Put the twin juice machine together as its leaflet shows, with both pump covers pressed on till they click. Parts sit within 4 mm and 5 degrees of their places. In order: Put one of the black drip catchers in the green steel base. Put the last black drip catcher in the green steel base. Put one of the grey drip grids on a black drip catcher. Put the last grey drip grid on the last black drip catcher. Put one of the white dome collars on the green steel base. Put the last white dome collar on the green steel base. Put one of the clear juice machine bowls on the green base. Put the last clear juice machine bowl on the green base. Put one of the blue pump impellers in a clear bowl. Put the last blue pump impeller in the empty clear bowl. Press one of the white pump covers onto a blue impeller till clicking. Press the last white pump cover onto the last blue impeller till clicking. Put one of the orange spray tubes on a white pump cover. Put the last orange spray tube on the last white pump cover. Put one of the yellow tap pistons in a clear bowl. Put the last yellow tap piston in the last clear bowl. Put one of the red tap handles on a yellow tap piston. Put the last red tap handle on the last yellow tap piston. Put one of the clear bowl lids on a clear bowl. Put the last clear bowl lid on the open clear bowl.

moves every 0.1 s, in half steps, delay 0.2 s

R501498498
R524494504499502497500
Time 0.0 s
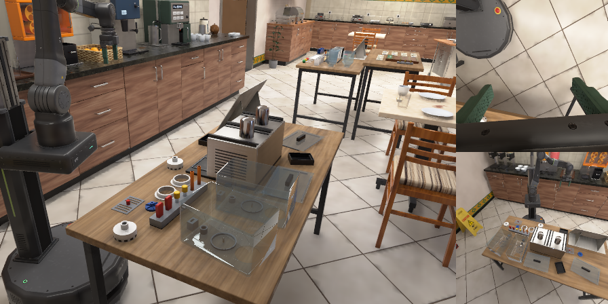C524 R359578689500600500510500600110e333491605

R558486515498506492500
R592480524499510487500
R614476532500514483500
R623472533498516482500
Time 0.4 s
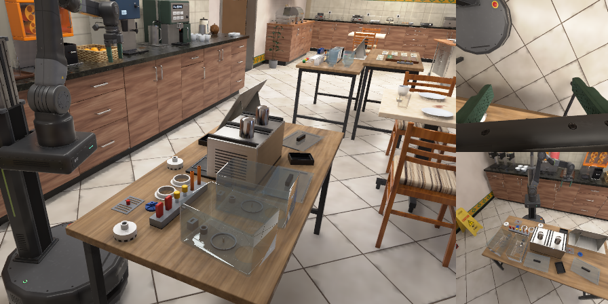C524 R370576693505600499514500599110e336492610

R626470533496516481500
R627470534495514479500
R627472534495514479500
R626472533496514481500
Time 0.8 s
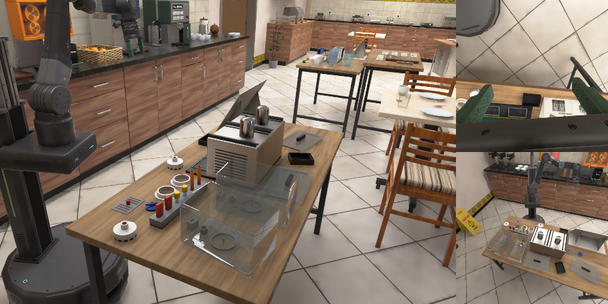C524 R394570700517599496524500597110e341496619

R624470531495514482500
R624470531494514481500
R623472533494514481500
R605474528494512484500
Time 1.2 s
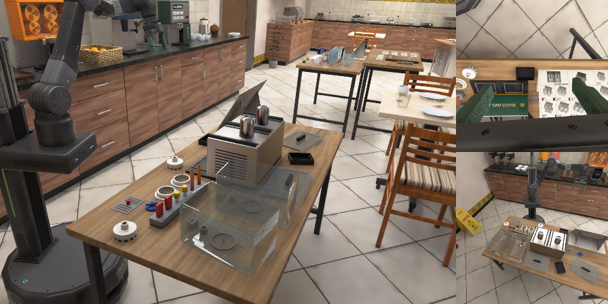C524 R424563708530595488535500594110e356508638

R583480520496510485500
R550486512497506491500
R519492504
hold
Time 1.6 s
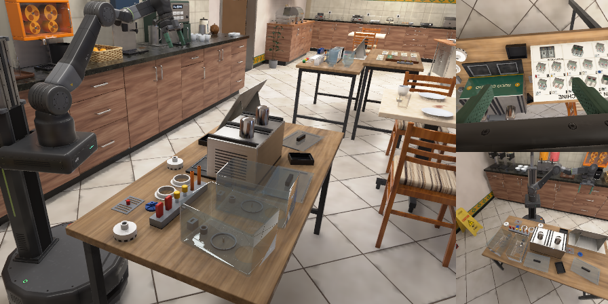C524 R443559714537591482542500591110e367523651

R497498498501500498500
hold
R498498499501500498460
R503516488502500501460
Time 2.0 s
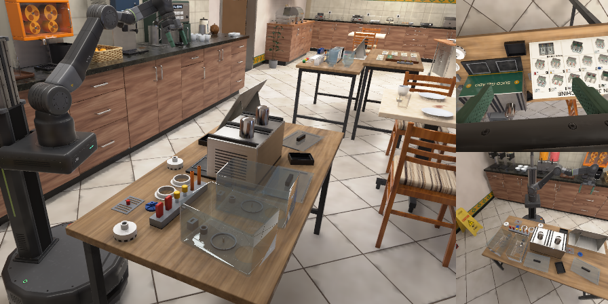C524 R443559714538591482542500591110e367523652

R515546471501500506460
R525576456504500508460
R532596447505500511460
R532602442507500512468
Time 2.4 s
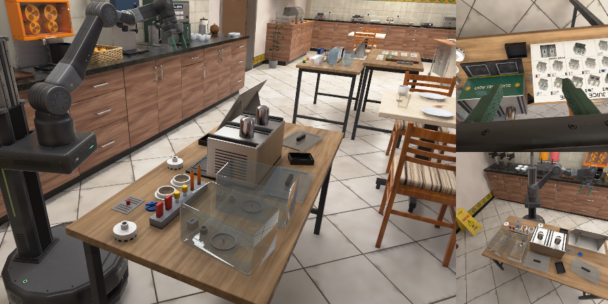C524 R446569709535592484542500591064e368519647

R535604442507500512500
R535604442507500512500
R535606442505502511500
R534604443505502511500
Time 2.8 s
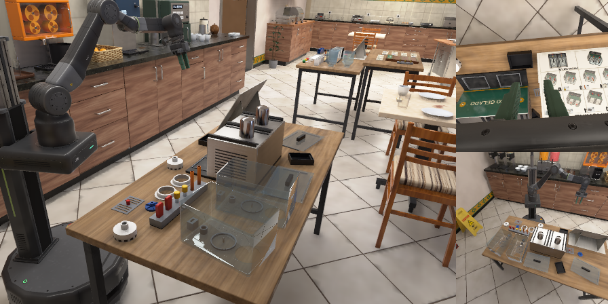C524 R454592697527596488542500591032e374517641

R534602443507500512500
R533602440507500512500
R533604440505500511500
R534604443505500511500
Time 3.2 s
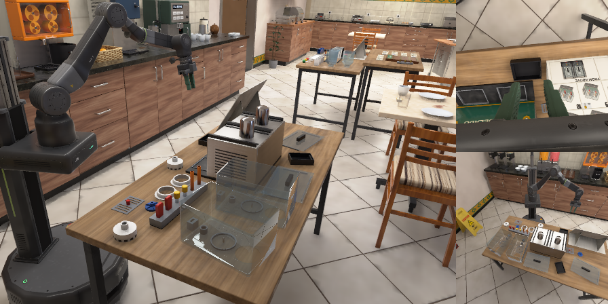C524 R462615684518598491543500590032e383522639

R534604443507500512500
R532604442508500510500
R532602442506500509500
R534600443505500511500
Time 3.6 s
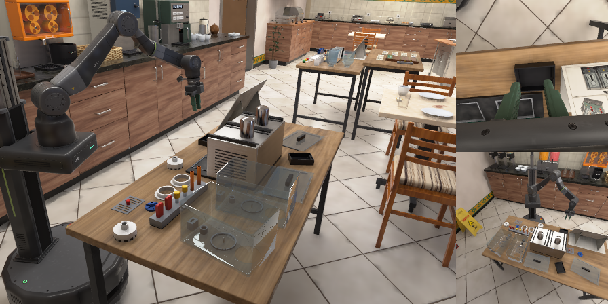C524 R470638672510599496543500590032e395531637

R533598445505502511500
R528584452504502508500
R520562463504500505500
R510536478502500504500
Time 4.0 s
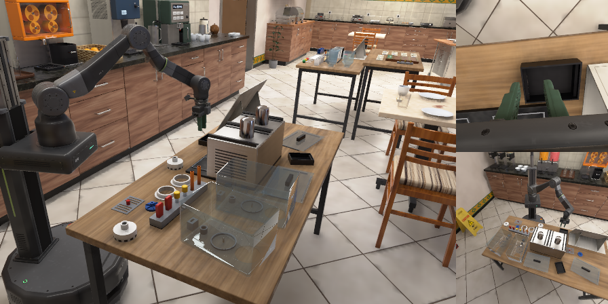C524 R477659661502600499544500590032e408544635

R504514491502500501500
hold
hold
hold
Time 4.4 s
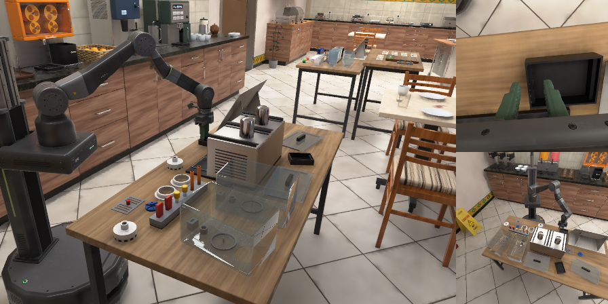C524 R479665658500600500544500590032e411547634

hold
hold
R497496498
hold
R497496498
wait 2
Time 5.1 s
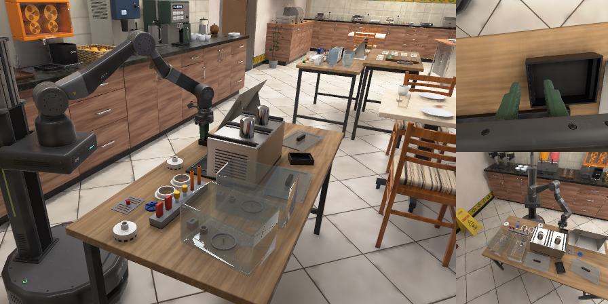C524 R479664658500600500544500590032e411547633

R497516498
R498534496500498500500
R498538496
R498528499500500500500
R498516499
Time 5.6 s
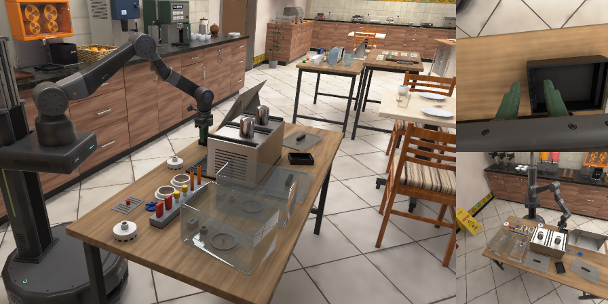C524 R479670658500600500543500590032e412550634

R498504499
hold
R498498499500500500468
R498498499
hold
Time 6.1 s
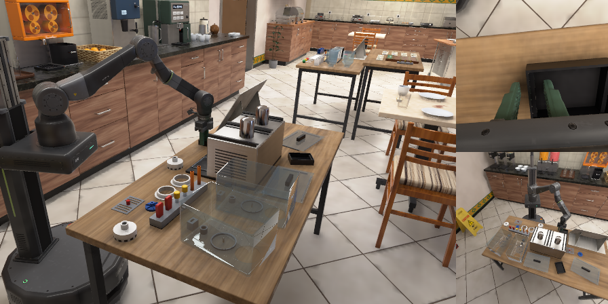C524 R479672658500600500543500590032e413552635

hold
hold
hold
hold
hold
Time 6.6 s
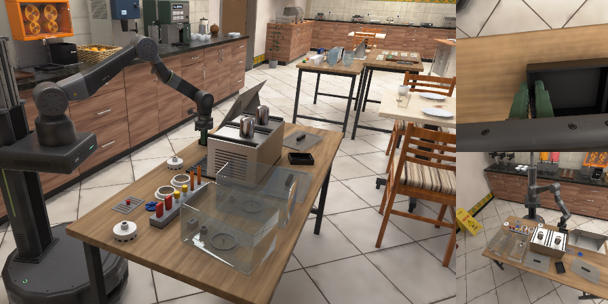C524 R479672658500600500543500590008e413552635

R501468496
R505438489
R518434466
R532452442
R547480421500498500500
R554502411
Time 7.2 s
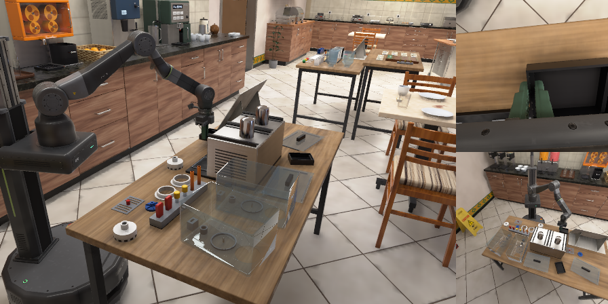C524 R481663655500600500543500590008e412546631

R554514411
R547514421
R534510443501498498500
R520506463
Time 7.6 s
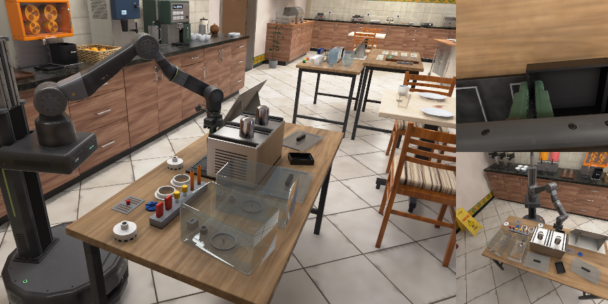C524 R493663635499600500543500590008e420550619

R510500482
R502498494
hold
hold
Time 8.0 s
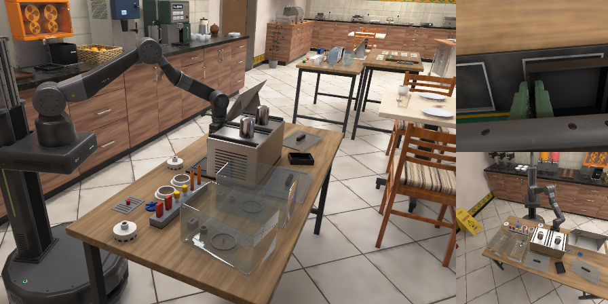C524 R498664628500600500542500591008e422552617

R498500499
R499504497500502500500
R498508496
R498510496
R498510496
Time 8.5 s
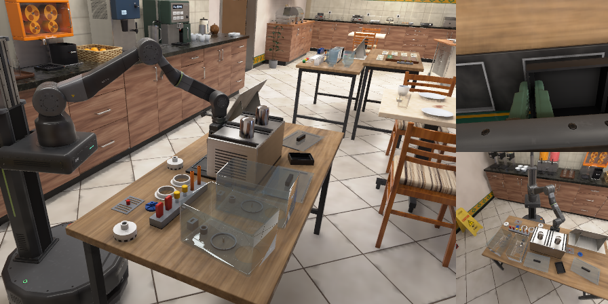C524 R498665628500600500542500591008e423553617

R498508499
R498508499
R498508499
R498508499
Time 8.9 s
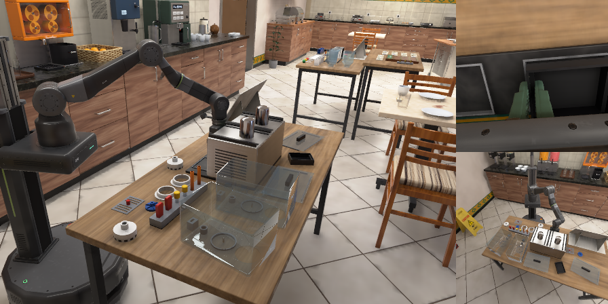C524 R498668628500600500543500590008e423554617

R498508499
hold
hold
R497502498500500500513
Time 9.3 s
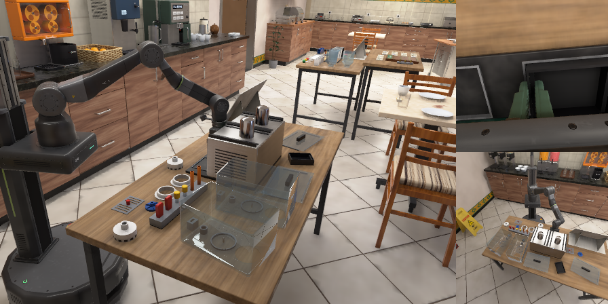C524 R498669628500600500543500590008e424555617

hold
hold
hold
hold
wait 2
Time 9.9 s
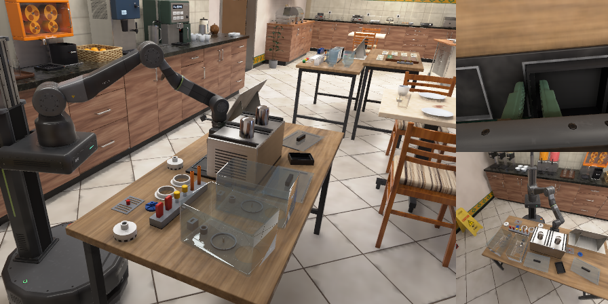C524 R498670627500600500543500590021e424556617

hold
R498458499
R498416499
R498384499
R498372499
